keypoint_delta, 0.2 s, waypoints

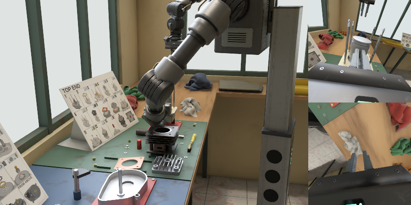R 117 345 1998, 0 100 0, -90 0 43, 20. L 35 485 1656, 23 0 97, 97 1 -23, 7. Base. Camera 1435, 0 28 96, 100 1 0

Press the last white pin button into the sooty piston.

R500500500 L500500500504500499496500501 B500500500
